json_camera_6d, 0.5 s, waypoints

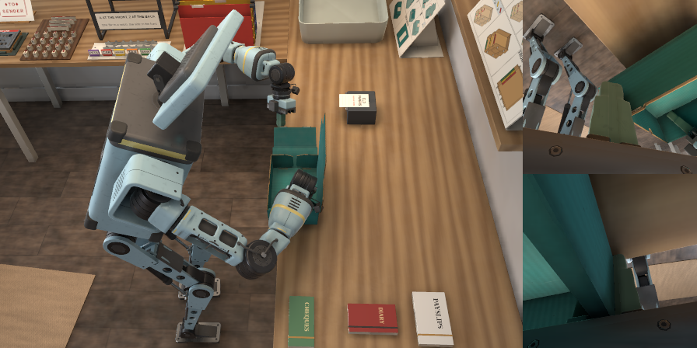R 70 156 1840, -29 62 73, -7 75 -66, 9. L 72 -165 2003, 0 92 38, 59 31 -75, 0. Base. Camera 2265, -7 -66 -75
{"right": {"position": [0.070, 0.156, 1.840], "rotation": [0.955, 0.237, 0.177, -0.066, 0.752, -0.656], "gripper": 0.009}, "left": {"position": [0.072, -0.165, 2.003], "rotation": [0.811, -0.222, 0.542, 0.585, 0.314, -0.748], "gripper": 0.000}, "base": [0.000, 0.000, 0.000]}

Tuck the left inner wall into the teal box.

{"right": {"position": [0.065, 0.163, 1.847], "rotation": [0.931, 0.270, 0.245, -0.044, 0.750, -0.660], "gripper": 0.000}, "left": {"position": [0.069, -0.164, 1.991], "rotation": [0.969, -0.129, 0.211, 0.246, 0.420, -0.873], "gripper": 0.020}, "base": [0.000, 0.000, 0.000]}
